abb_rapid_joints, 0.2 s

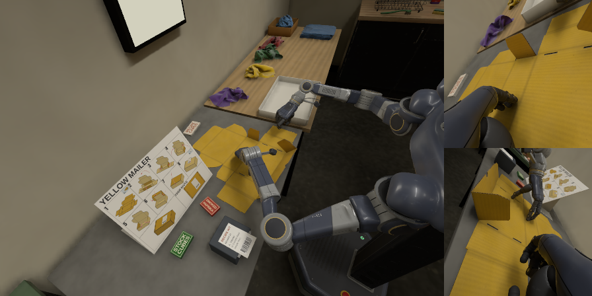R joints 53 71 -76 72 106 -71 -66, 550 -214 51, 11 12 -99, 24 96 15, 23, tips 16 21 107, 17 74 108, 6 43 74, -10 40 66, -21 39 60. L joints 35 73 -85 77 74 -51 -4, 595 88 15, 3 -2 -100, -72 69 -4, 96, tips 14 15 121, 21 -106 124, 4 -106 125, -13 -107 122, -28 -104 102. Torso joints 476. Base. Camera 250 651 834, 46 -52 -72, -80 -59 -8
T_ROB_R: MoveAbsJ [53.2,71.4,-76.2,72.4,106.2,-71.3,-65.6], vmax, fine, tool0;
T_ROB_R: g_MoveTo 23.1;
T_ROB_R: Set_thumb [16.4,20.6,107.0];
T_ROB_R: Set_index [16.6,73.9,107.6];
T_ROB_R: Set_middle [6.0,43.4,74.4];
T_ROB_R: Set_ring [-9.8,40.3,66.0];
T_ROB_R: Set_little [-21.4,39.1,59.5];
T_ROB_L: MoveAbsJ [35.5,72.8,-85.1,76.8,74.5,-51.3,-4.1], vmax, fine, tool0;
T_ROB_L: g_MoveTo 96.0;
T_ROB_L: Set_thumb [14.4,14.8,121.1];
T_ROB_L: Set_index [21.1,-105.7,124.2];
T_ROB_L: Set_middle [3.9,-106.3,125.5];
T_ROB_L: Set_ring [-12.5,-106.9,121.6];
T_ROB_L: Set_little [-28.1,-104.4,102.2];
Set_torso [476.4];
Set_base [0.0,0.0,0.0];

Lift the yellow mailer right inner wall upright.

T_ROB_R: MoveAbsJ [57.1,68.2,-77.8,72.1,105.5,-72.2,-70.3], vmax, fine, tool0;
T_ROB_R: Set_thumb [16.3,20.7,106.9];
T_ROB_R: Set_middle [6.0,43.4,73.8];
T_ROB_R: Set_ring [-9.9,40.3,65.6];
T_ROB_R: Set_little [-20.8,38.6,59.6];
T_ROB_L: MoveAbsJ [35.2,71.4,-86.0,75.4,74.7,-50.9,-5.7], vmax, fine, tool0;
T_ROB_L: g_MoveTo 91.1;
T_ROB_L: Set_thumb [12.4,6.8,123.1];
T_ROB_L: Set_middle [6.1,-92.9,127.6];
Set_torso [475.5];
